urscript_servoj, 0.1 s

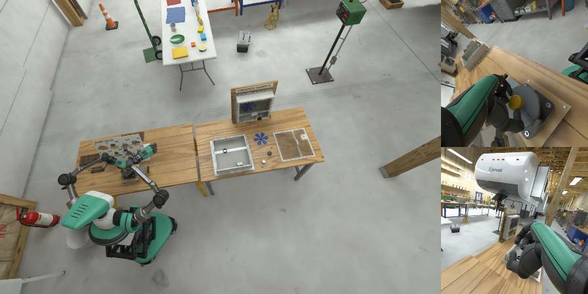R joints 143 53 -88 100 43 -99 91, 598 -323 424, 67 -18 -73, 38 -76 53, 8, tips 18 31 106, 18 64 108, 6 44 74, -9 41 66, -21 39 60. L joints 126 37 -100 94 132 -68 -44, 487 25 129, -4 5 -100, 10 99 5, 26, tips 16 -18 106, 16 -75 107, 6 -43 74, -10 -40 66, -22 -39 60. Torso joints 157. Base. Camera -25 -989 1757, 44 10 -89, 10 -99 -7
servoj([2.4913, 0.9286, -1.5397, 1.7396, 0.7576, -1.7275, 1.5887]) # right
rq_move(233) # right
set_thumb([0.018, 0.031, 0.106]) # right
set_index([0.018, 0.064, 0.108]) # right
set_middle([0.006, 0.044, 0.074]) # right
set_ring([-0.009, 0.041, 0.066]) # right
set_little([-0.021, 0.039, 0.060]) # right
servoj([2.1996, 0.6417, -1.7444, 1.6386, 2.3122, -1.1867, -0.7602]) # left
rq_move(186) # left
set_thumb([0.016, -0.018, 0.106]) # left
set_index([0.016, -0.075, 0.107]) # left
set_middle([0.006, -0.043, 0.074]) # left
set_ring([-0.010, -0.040, 0.066]) # left
set_little([-0.022, -0.039, 0.060]) # left
set_torso([0.157])
set_base([0.000, 0.000, 0.0000])

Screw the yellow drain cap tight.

servoj([2.4989, 0.9243, -1.5358, 1.7300, 0.7602, -1.7291, 1.5805]) # right
set_thumb([0.017, 0.031, 0.106]) # right
set_index([0.017, 0.063, 0.108]) # right
set_middle([0.006, 0.043, 0.073]) # right
servoj([2.3986, 0.7244, -1.9099, 1.8592, 2.1174, -0.9226, -0.1509]) # left
rq_move(185) # left
set_ring([-0.010, -0.040, 0.065]) # left
set_little([-0.021, -0.039, 0.059]) # left
set_torso([0.154])
set_base([0.000, 0.000, 0.0001])
